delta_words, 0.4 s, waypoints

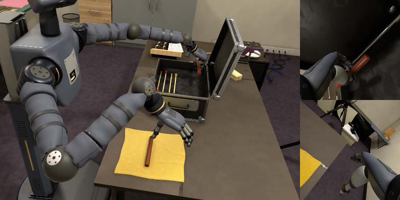R 113 629 696, 0 100 0, 100 0 -7, 96, tips 15 -12 123, 21 106 124, 4 106 125, -13 107 122, -28 104 102. L 357 760 1495, 7 96 29, -99 3 13, 16, tips 15 -30 125, 23 -61 125, 6 -60 125, -10 -41 58, -21 -40 53. Base. Camera 1608, 4 57 82, 100 -6 0

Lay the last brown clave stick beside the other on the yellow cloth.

R right 1 L up 6 tipaway 0 close 15t502477492i498509497m500512494r500499499l500499499 B500500499
